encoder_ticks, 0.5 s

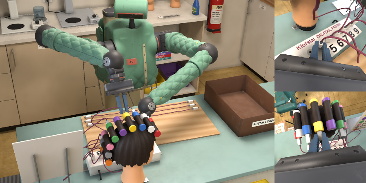R joints -41 137 48 80 -74 62 35, 958 -430 340, 57 -3 -82, -10 -99 -4, 12. L joints 107 1 -109 77 81 -32 40, 890 -368 76, 47 -60 -65, -78 -63 1, 12. Torso joints 510. Base. Camera 2145 -911 1210, -78 35 -52, 41 91 0
1584,3602,2595,2954,1206,2749,2443,12,3262,2055,811,2927,2966,1689,2499,12,510,0,0,2048

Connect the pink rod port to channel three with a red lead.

1598,3599,2593,2962,1209,2759,2445,23,3273,2072,814,2957,2950,1686,2521,23,510,0,0,2048
